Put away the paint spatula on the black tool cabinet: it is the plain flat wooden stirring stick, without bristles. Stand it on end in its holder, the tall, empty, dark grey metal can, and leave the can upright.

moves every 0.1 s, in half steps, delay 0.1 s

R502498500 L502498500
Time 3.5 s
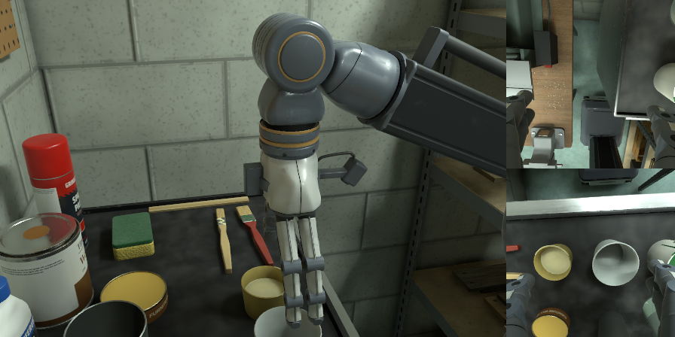C525 R505579354500600500520500402126t500425646i512574647m488574647e528527358 L523575269500600500479500598126t500575645i512426647m488426647e545524275

hold
hold
R502496501 L502496501
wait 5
R501498504
R497504528499500502500
R493510553497500503500
R490516577495500505500
R487518588496500507500
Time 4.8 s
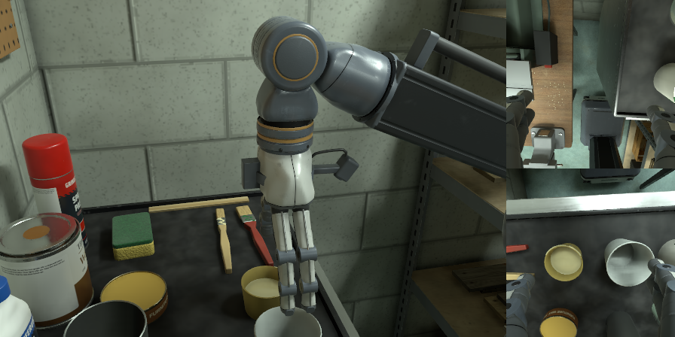C525 R504580359499600499520499402126t500425646i512574647m488574647e528528363 L523575269500600500479500598126t500575645i512426647m488426647e545524275

R484520595494500508500
R484518595492500508500
R484518595494500510500
R484520595494500510500
R487520596494500510500
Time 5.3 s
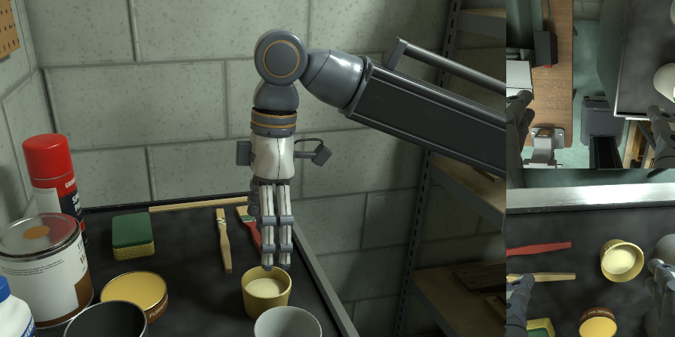C525 R499587386491599493520494402126t500425646i512574647m488574647e528534387 L523575269500600500479500598126t500575645i512426647m488426647e545524274

R487520596494502508500
R486518594494502508500
R484520593494500510500
R485518590494500510500
R488516583494500508500
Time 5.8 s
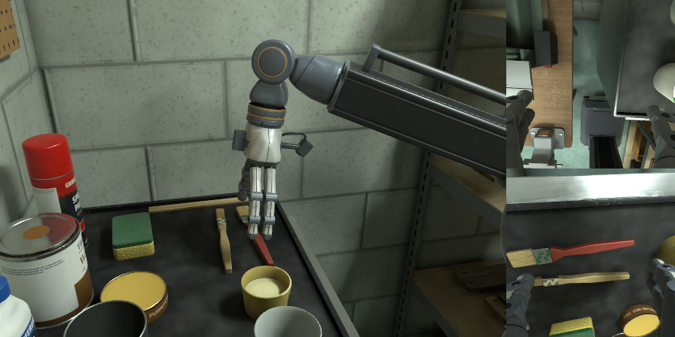C525 R494593412484598486520490403126t500425646i512574647m488574647e528540412 L523575269500600500479500598126t500575645i512426647m488426647e545524274

R491512570
R493510553499500504500
R497504530
hold
hold
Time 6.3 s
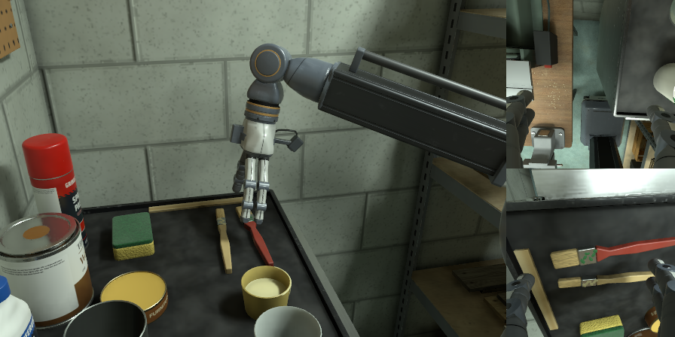C525 R492596426480597483521488403126t500425646i512574647m488574647e527544428 L523575269500600500479500598126t500575645i512426647m488426647e545524274

hold
hold
hold
R503492497
hold
R504494499
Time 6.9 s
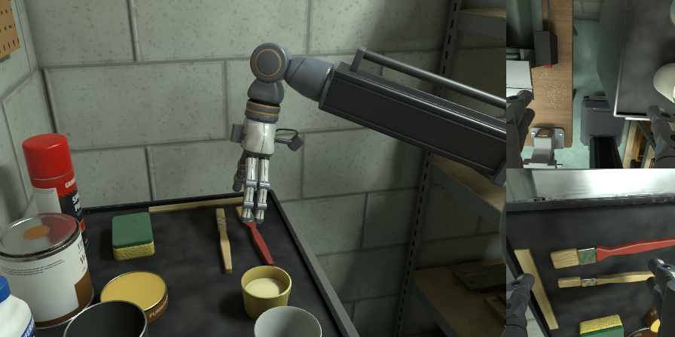C525 R492596426480597484521488403126t500425646i512574647m488574647e527543428 L523575269500600500479500598126t500575645i512426647m488426647e545524275

hold
hold
R502504508
R502514516
R503520514
R503520505
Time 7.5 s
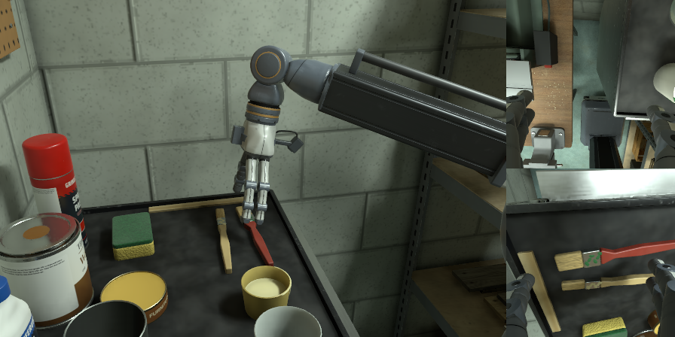C525 R492598428480597484521488403126t500425646i512574647m488574647e527545429 L523575269500600500479500598126t500575645i512426647m488426647e545524275

R502518501
R502514500
R502508500
R502504500
hold
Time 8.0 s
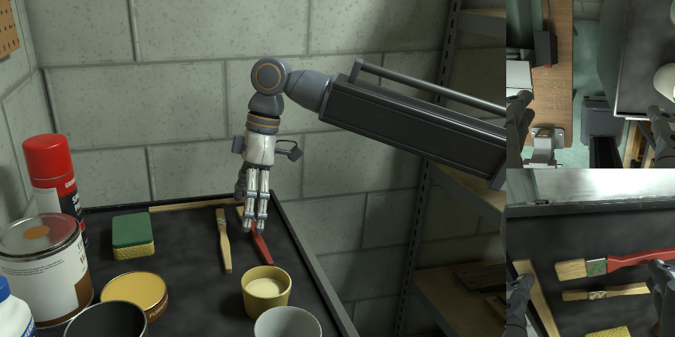C525 R492602428480597484521488403126t500425645i512574647m488574647e527549430 L523575269500600500479500598126t500575645i512426647m488426647e545524275

hold
hold
R506502499
R510500498
R513500495
R517500494
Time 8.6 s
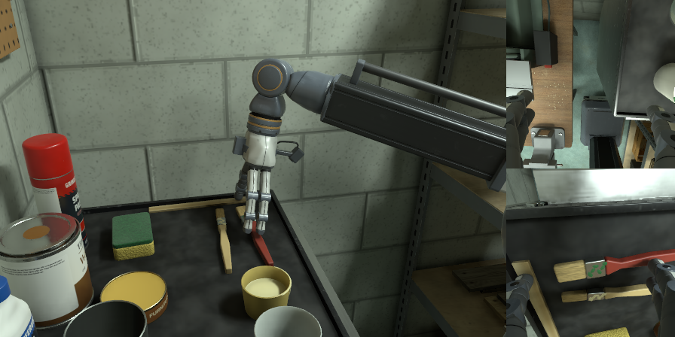C525 R493603428480597485521489403126t500424645i512574647m488574647e528549429 L523575269500600500479500598126t500575645i512426647m488426647e545524275

R520500491t500502501
R524500488t500503501
R526498487
R528498487t500504502
R526500487t500504502
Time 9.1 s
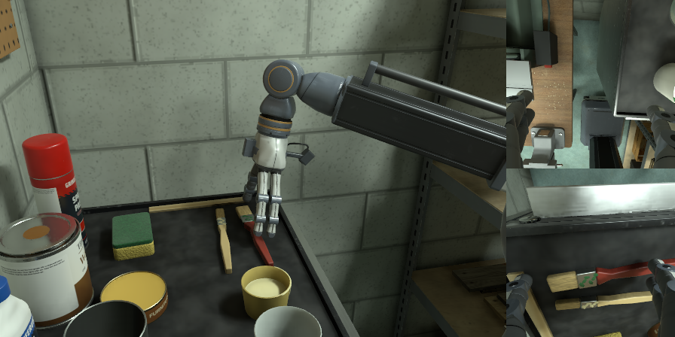C525 R497603426480597485521489403126t500423645i512574647m488574647e533549427 L523575269500600500479500598126t500575645i512426647m488426647e545524275

R522498490t500501501
R516496492t500499500
R513498495
R509498496t500499499
R506498499
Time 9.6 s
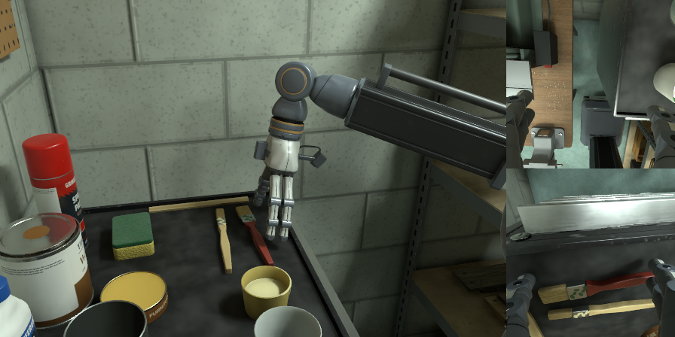C525 R502603423480597484521488403126t500425646i512574647m488574647e537550425 L523575269500600500479500598126t500575645i512426647m488426647e545524275

hold
hold
R501482504502508500500
R500468506502518500500
R500468508503530497500
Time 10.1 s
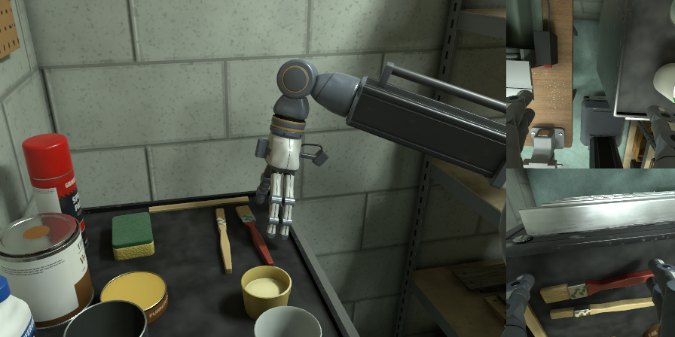C525 R502602423480597485519488402126t500425645i512574647m488574647e538549425 L523575269500600500479500598126t500575645i512426647m488426647e545524275

R502476510503540495500
R503480512502546491500
R504482516503548487500
R502486518500548485500
R503490520499548486500
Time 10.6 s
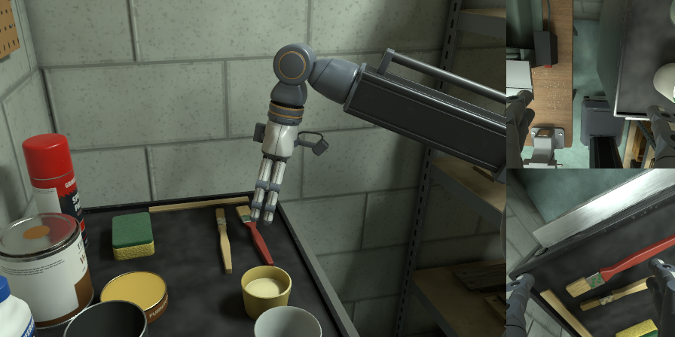C525 R502596427484599495477491403126t500425645i512574647m488574647e536543423 L523575269500600500479500598126t500575645i512426647m488426647e545524275

R505494521498550484500
R505496521496550484500
R503500522492548485500
R506502523491548488500
R506504523487548491500
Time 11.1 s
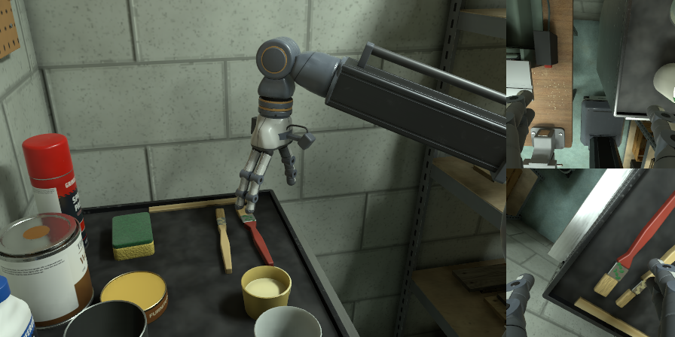C525 R503596432495600496439494421126t500425645i512574647m488574647e529541427 L523575269500600500479500598126t500575645i512426647m488426647e545524275

R508506525484548496500
R508508525483548498500
R510508522484548500500
R507510521484546502500
R509512520484546502500
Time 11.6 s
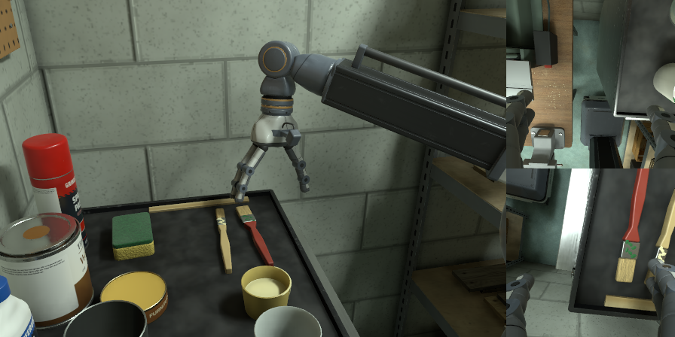C525 R505598439495599484410488457126t500425645i512574647m488574647e530544438 L523575269500600500479500598126t500575645i512426647m488426647e545524274

R508512516484544504500
R508512515487542505500
R507512513492534508500
R507510511494524508500
R505504505497512505500
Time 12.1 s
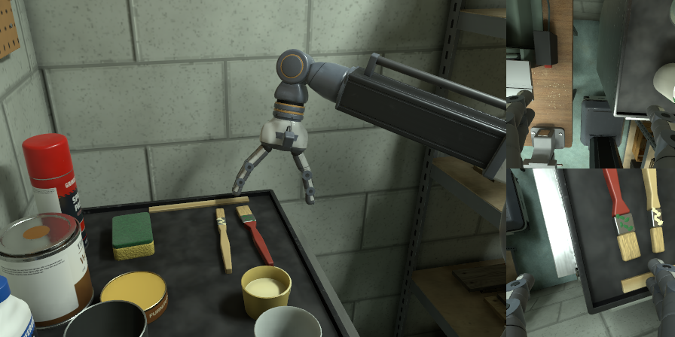C525 R506602443483596476402481496126t500425645i512574647m488574647e538549446 L523575269500600500479500598126t500575645i512426647m488426647e545524275

hold
hold
R502508500
R502516500
R502518500
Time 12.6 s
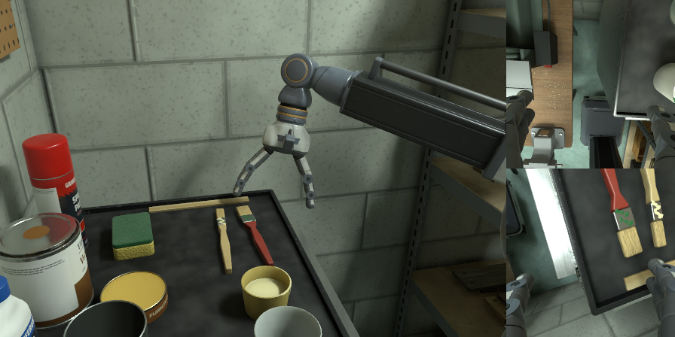C525 R506604444480595476402479502126t500425645i512574647m488574647e540551447 L523575269500600500479500598126t500575645i512426647m488426647e545524275

R502514500
R502508500
R502504500
hold
hold
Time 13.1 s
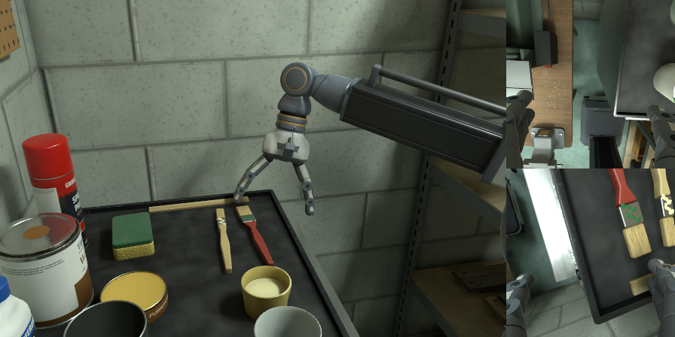C525 R506608444480595476402479502126t500425645i512574647m488574647e540555447 L523575269500600500479500598126t500575645i512426647m488426647e545524275

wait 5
R504500501
R506500500
R510500500500502500500
R516498498m500498501
R520498497500502500500m500497501
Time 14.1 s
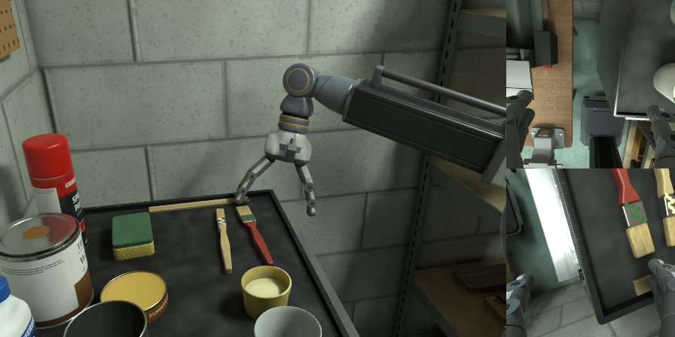C525 R507608444479595476402479502126t500425645i512574647m488576646e541555446 L523575269500600500479500598126t500575645i512426647m488426647e545524275

R523500494500504498500m500496502
R524500490500506498500
R523498486500506500500m500495502
R520498483500508500500m500493502
R518500481500508498500m500493502
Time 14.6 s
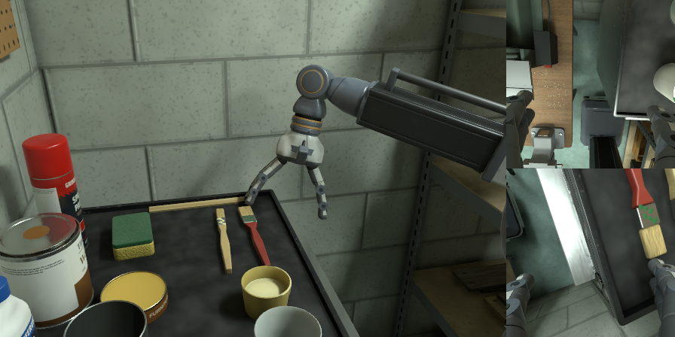C525 R513609441478595477403479507126t500425645i512574647m488576646e547556444 L523575269500600500479500598126t500575645i512426647m488426647e545524275

R516500480500508498500m500495502
R512498481500508500500m500500501
R510498481500508500500m500501500
R508500484500506500500
R506498490500504500500
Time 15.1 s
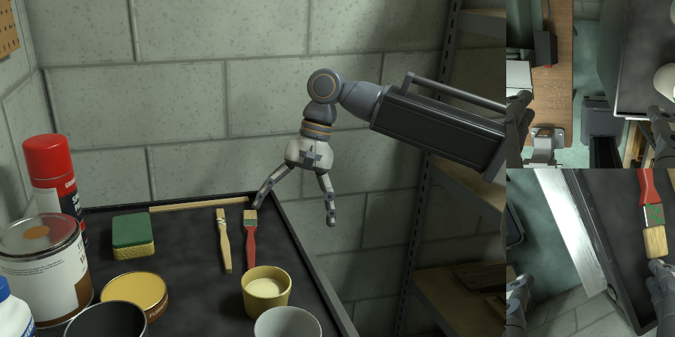C525 R516609437476595479403479514126t500425645i512574647m488574647e552556439 L523575269500600500479500598126t500575645i512426647m488426647e545524275

hold
R502498500
hold
hold
R499474502
R493452504501498498500
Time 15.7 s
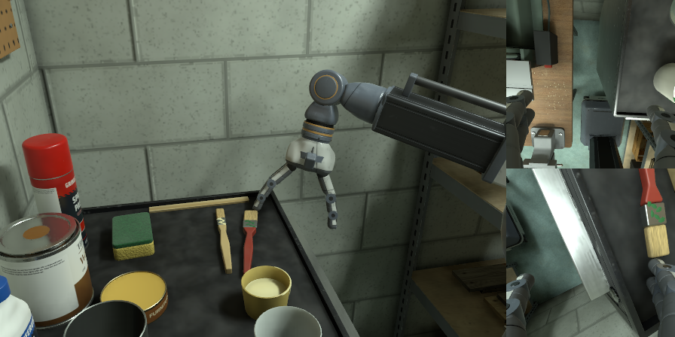C525 R516609436476595479403479515126t500425645i512574647m488574647e553556437 L523575269500600500479500598126t500575645i512426647m488426647e545524275

R484446502508486492500
R473452500516474488500m500501500
R465462499520464489500
R460472496525460492500
R457480494527460493500
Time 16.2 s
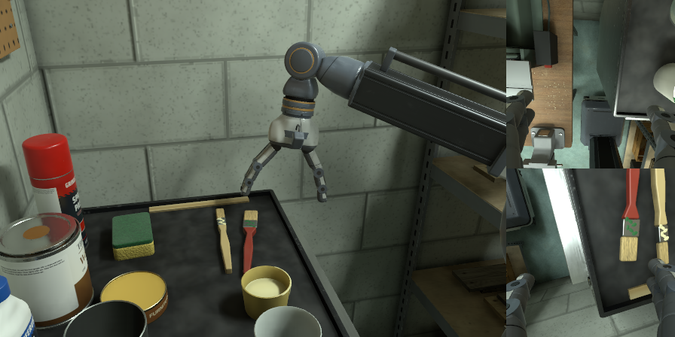C525 R509597437487598487401486493126t500425645i512574647m488575647e541545435 L523575269500600500479500598126t500575645i512426647m488426647e545524275

R455486493528460495500m500499500
R452494491527460500500
R452500491526460506500
R455504493525458510500
R455506493522458513500
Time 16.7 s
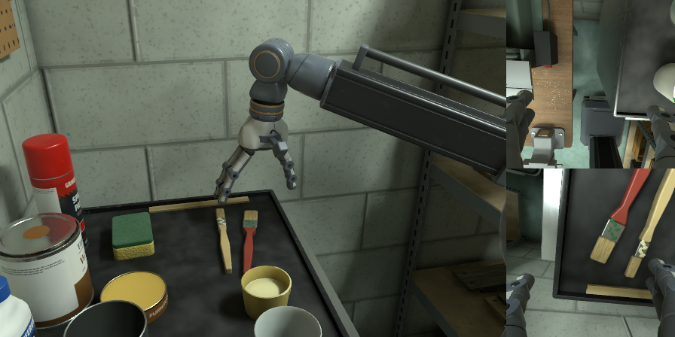C525 R496596435489599508411493454126t500425645i512574647m488574647e527542424 L523575269500600500479500598126t500575645i512426647m488426647e545524275

R459508494518460514500
R464510495516462515500
R468512496509468510500
R474512496503476505500
R485506500500488502500
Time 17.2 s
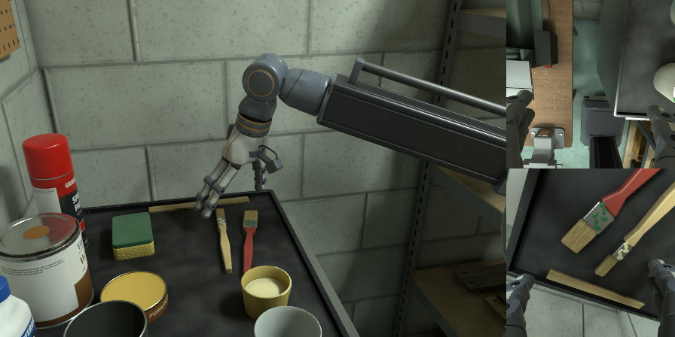C525 R485599434475596514433493426126t500425645i512574647m488574647e525546418 L523575269500600500479500598126t500575645i512426647m488426647e545524275

hold
hold
hold
hold
hold
R502506500
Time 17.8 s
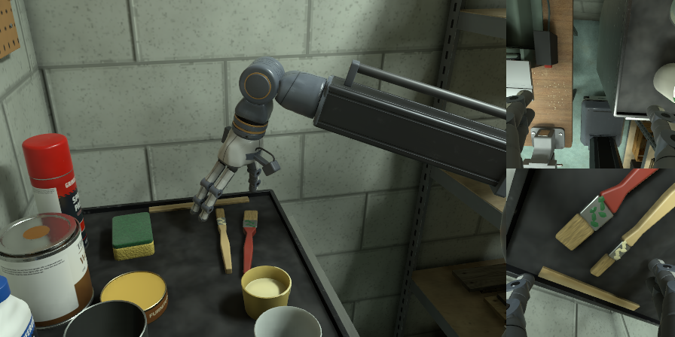C525 R484600434474596514435493424126t500425645i512574647m488574647e523547419 L523575269500600500479500598126t500575645i512426647m488426647e545524275

R502514500
R502516500
R502512500
R502508500
R502504501
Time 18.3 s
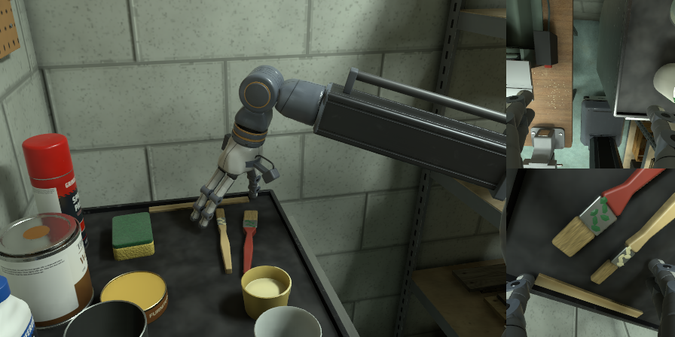C525 R484604434474596514435493424126t500425645i512574647m488574647e523550419 L523575269500600500479500598126t500575645i512426647m488426647e545524275

hold
hold
R502498500
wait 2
R500498498
hold
R497498495t500501501
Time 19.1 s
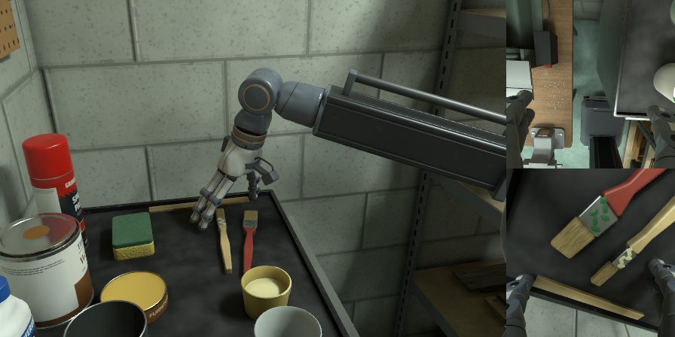C525 R483605434474596514435493424126t500424645i512574647m488574647e523551419 L523575269500600500479500598126t500575645i512426647m488426647e545524275

R495498489
R496498484
R496498484
R497498486t500503501
R498498490
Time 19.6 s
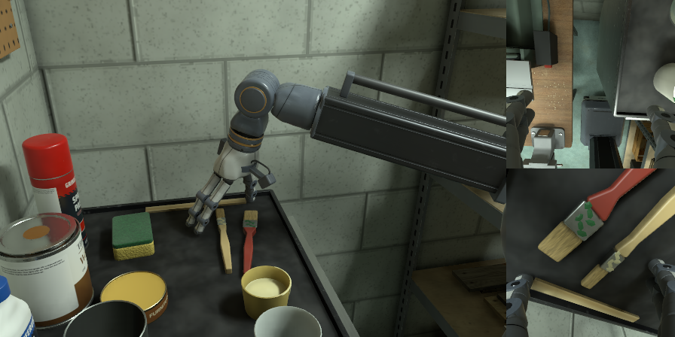C525 R482605430474596514435494424126t500423645i512574647m488574647e522551416 L523575269500600500479500598126t500575645i512426647m488426647e545524275

hold
Rt500503501
hold
Rt500504501
R501498498
R499498496
R495496495
R492496494t500503502
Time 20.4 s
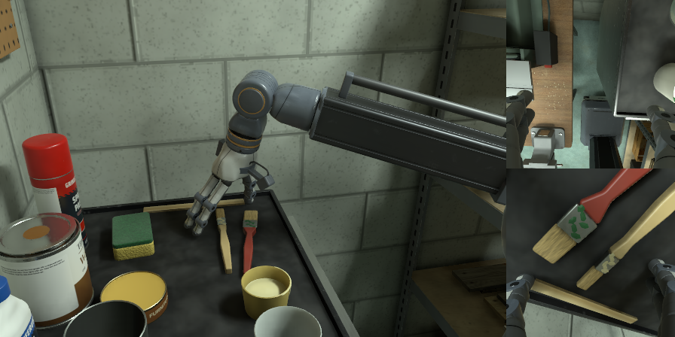C525 R481605429474596514435494424126t500425645i512574647m488574647e521551415 L523575269500600500479500598126t500575645i512426647m488426647e545524275

R494498493
R497498495
hold
R502498501
R505498505
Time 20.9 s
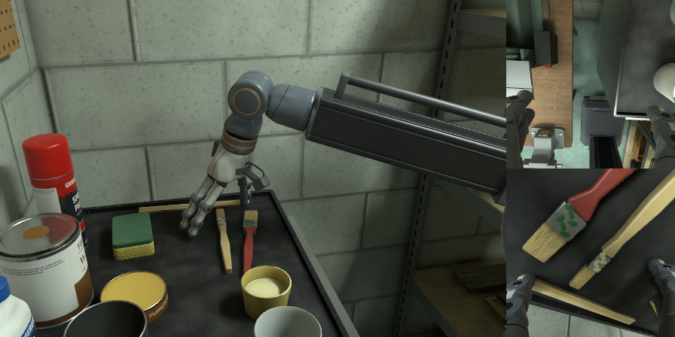C525 R479605428474596514435494424126t500425646i512574647m488574647e519551414 L523575269500600500479500598126t500575645i512426647m488426647e545524275

R503498512t500502500
R500498518t500501500
R499500521
R500500518t500499500
R501500514
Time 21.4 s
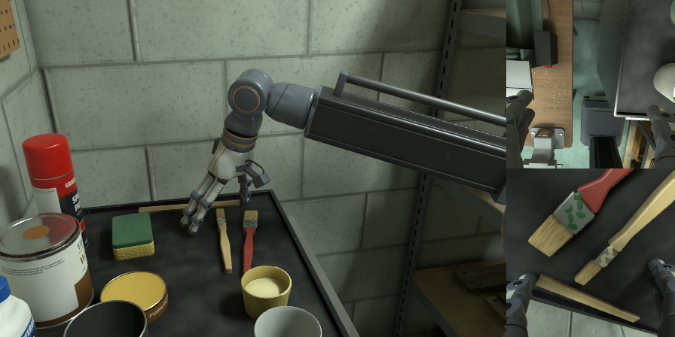C525 R479604431474596514435494424126t500427646i512574647m488574647e519551416 L523575269500600500479500598126t500575645i512426647m488426647e545524275

R500498510t500499499
Rt500499499
hold
R502498501
hold
R502498501500500502500
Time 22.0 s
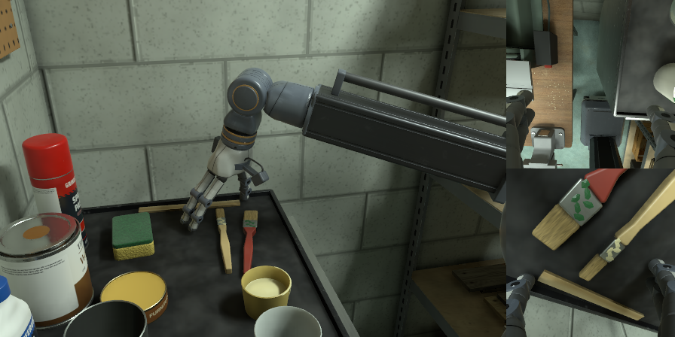C525 R479605433474596514435494424126t500425645i512574647m488574647e519551418 L523575269500600500479500598126t500575645i512426647m488426647e545524275

R504496499501498504500
R504494499504496507500
R504494499505496511500
R506494499507498511500
R506496500504498507500
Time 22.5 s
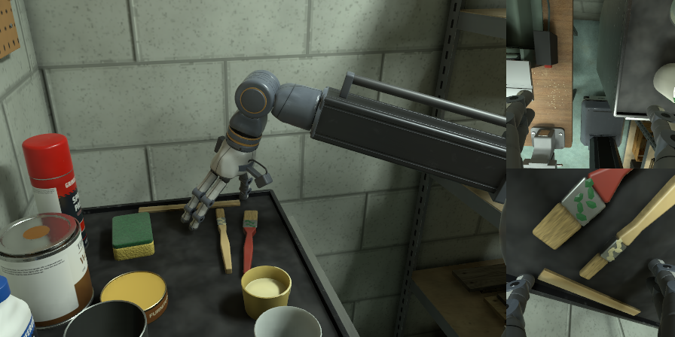C525 R479604433468594516437492422126t500425645i512574647m488574647e522552417 L523575269500600500479500598126t500575645i512426647m488426647e545524275

R502496500503498505500
R500498500
R498496499
hold
R500496498
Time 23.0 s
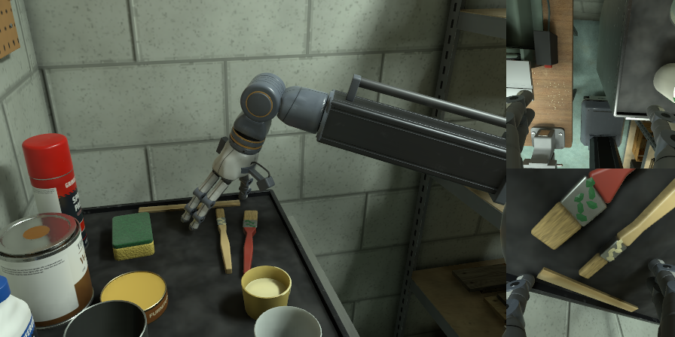C525 R479604433466592518438492422126t500425645i512574647m488574647e524553416 L523575269500600500479500598126t500575645i512426647m488426647e545524275

R501496496
R500496494
R500496492
R500498492
R500498494
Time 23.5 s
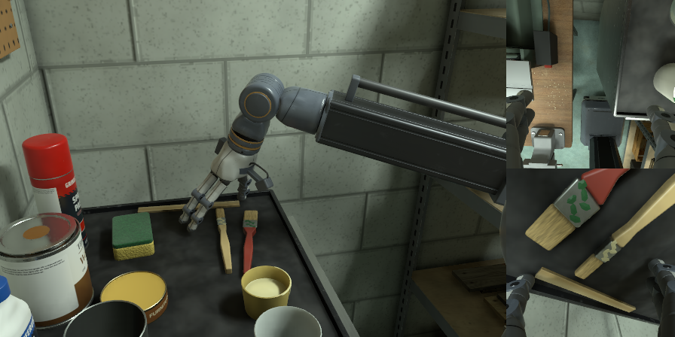C525 R478604432466592518438492422126t500425645i512574647m488574647e524553415 L523575269500600500479500598126t500575645i512426647m488426647e545524275

hold
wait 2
R502496501
R501496504
R501496506
R500496506
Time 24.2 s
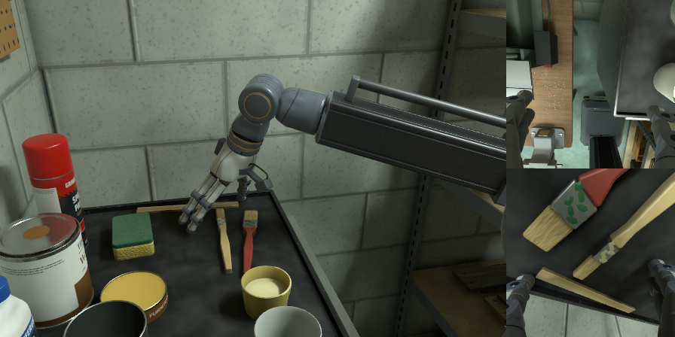C525 R478604431466592518438492422126t500425645i512574647m488574647e523553415 L523575269500600500479500598126t500575645i512426647m488426647e545524275

R497496503
R494498500
R491498496
R489496497
R488496495
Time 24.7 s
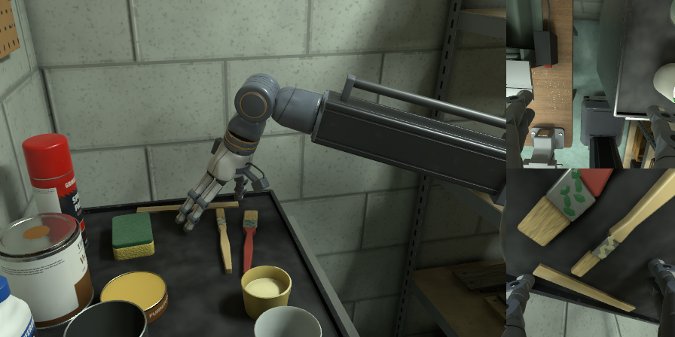C525 R476604432466592518438492422126t500425645i512574647m488574647e521553415 L523575269500600500479500598126t500575645i512426647m488426647e545524275

R490496492
R493496489
R497498488
R501498489
R503496489
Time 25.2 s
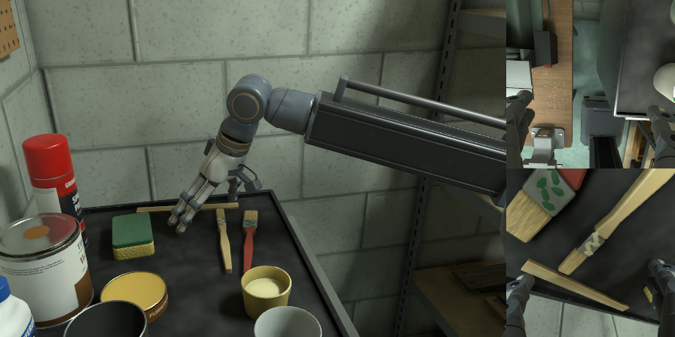C525 R474604430466592518438492422126t500425645i512574647m488574647e519552413 L523575269500600500479500598126t500575645i512426647m488426647e546524275

R504496491
R503496495
hold
hold
R505482503t500509500i500492500m500492500
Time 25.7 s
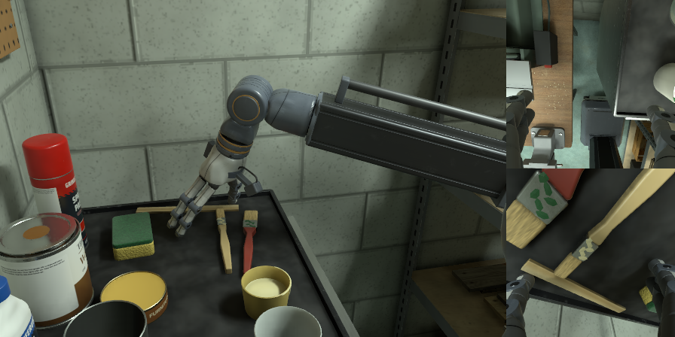C525 R474604428466592518438492422126t500425645i512574647m488574647e519552412 L523575269500600500479500598126t500575645i512426647m488426647e545524275

R507470504498502500500t500513500i500488500m500488500
R511468503496508501500t500512500i500489500m500489500
R513476503495514503500t500509500i500489500m500490500
R513482501493522504500t500506500i500489500m500489500
R511484501491528504500t500506500i500489500m500489500
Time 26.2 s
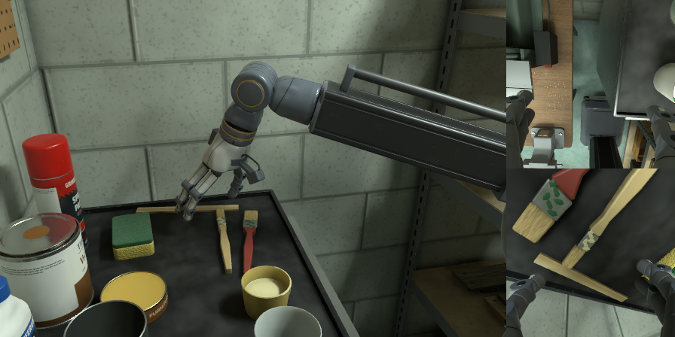C525 R476599429465592518434490425105t500439646i512561647m488560647e521548413 L523575269500600500479500598126t500575645i512426647m488426647e545524275

R509486502489532505500t500506500i500489500m500490500
R509486504489534505500t500506500i500489498m500489498
R509486504488534503500t500507500i500489494m500489494
R509488504488534503500t500508500i500488488m500488489
R509490504489534505500t500509498i500488486m500488486
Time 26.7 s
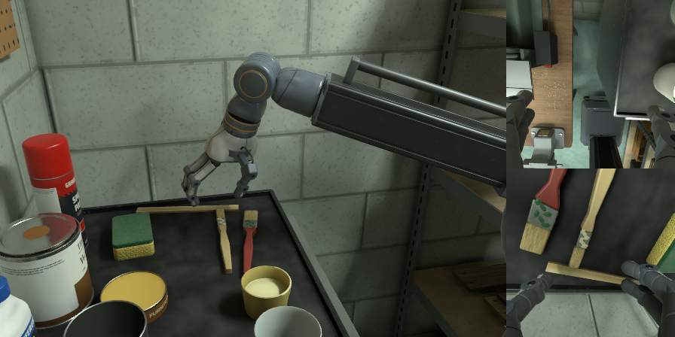C525 R478595430468593518415480452075t500449646i512541643m488541643e522545413 L523575269500600500479500598126t500575645i512426647m488426647e545524275

R509490504489534505500t500509494i500489489m500489489
R509490504489534505500t500509491i500490495m500490494
R509492504489534505500t500510488i500490498m500491498
R510492506489532505500t500511489i500490500m500492500
R508492506489532505500t500509493i500495500m500495500
